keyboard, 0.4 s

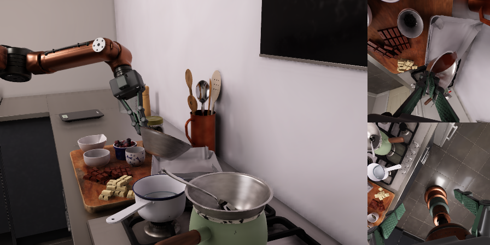R -361 75 526, 0 100 0, -39 0 -92, 138. L -136 308 1054, 32 78 -54, 92 -40 -3, 5. Camera 1388, -1 27 96, 100 2 0

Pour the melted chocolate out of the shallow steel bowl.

L> d7 r3 s4 k5 q4 j5 x5
